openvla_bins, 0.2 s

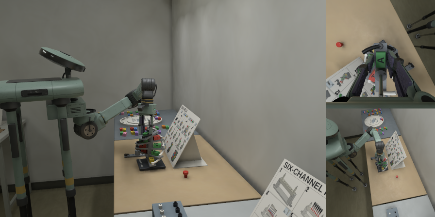R -88 121 1524, -4 100 7, -91 -6 41, 35. Base. Camera 1478, -2 -98 -20

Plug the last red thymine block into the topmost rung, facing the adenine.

128 115 126 128 128 128 75 128 128 128
